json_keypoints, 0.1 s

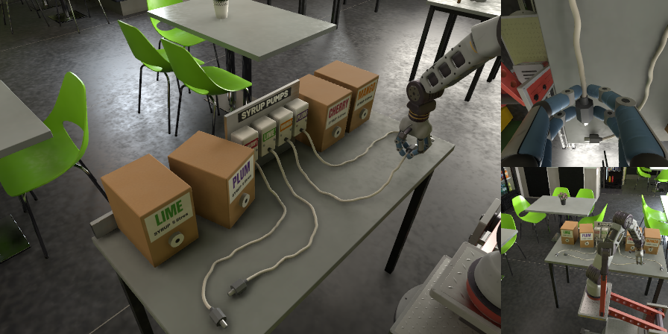R -42 -411 74, -17 0 -98, -2 -100 0, 5, tips 18 -10 147, 18 11 148, -18 19 146, -18 -20 146. Camera 1042 -80 836, -54 -55 -64, -71 71 -1
{"arm": {"points": [-21.0, -411.1, 192.3, -41.6, -398.5, 74.1, -42.2, -423.5, 74.2], "thumb": [18.3, -10.0, 147.3], "index": [18.4, 10.9, 147.9], "middle": [-18.4, 19.4, 146.1], "ring": [-18.4, -19.6, 146.2]}}

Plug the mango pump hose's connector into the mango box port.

{"arm": {"points": [-21.4, -411.1, 192.6, -42.2, -401.4, 74.4, -42.5, -421.4, 74.5], "thumb": [18.3, 22.5, 126.8], "index": [18.4, -35.1, 114.4], "middle": [-18.4, -22.7, 121.1], "ring": [-18.4, 22.4, 121.2]}}
